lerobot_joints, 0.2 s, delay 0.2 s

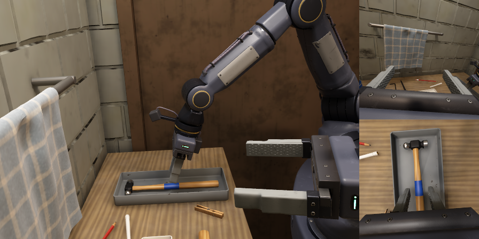R joints -59 52 -29 92 4 35 10, 473 102 51, 29 13 -95, 42 -91 0, 40. L joints 37 -40 -50 137 65 65 54, 211 424 270, 99 10 -7, 10 -99 4, 110. Torso joints 427. Camera 143 786 468, 38 -86 -33, -92 -39 -5
{"right_j1.pos": -59.1, "right_j2.pos": 52.1, "right_j3.pos": -29.1, "right_j4.pos": 92.1, "right_j5.pos": 4.4, "right_j6.pos": 34.6, "right_j7.pos": 10.1, "right_grip.pos": 36, "left_j1.pos": 37.3, "left_j2.pos": -39.5, "left_j3.pos": -50.5, "left_j4.pos": 137.2, "left_j5.pos": 65.2, "left_j6.pos": 64.6, "left_j7.pos": 54.4, "left_grip.pos": 100, "t1.pos": 427.2}

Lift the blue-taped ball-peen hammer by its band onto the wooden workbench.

{"right_j1.pos": -56.3, "right_j2.pos": 55.8, "right_j3.pos": -27.2, "right_j4.pos": 91.5, "right_j5.pos": 5.2, "right_j6.pos": 30.6, "right_j7.pos": 9.3, "right_grip.pos": 36, "left_j1.pos": 37.3, "left_j2.pos": -39.5, "left_j3.pos": -50.5, "left_j4.pos": 137.2, "left_j5.pos": 65.3, "left_j6.pos": 64.6, "left_j7.pos": 54.4, "left_grip.pos": 100, "t1.pos": 427.2}
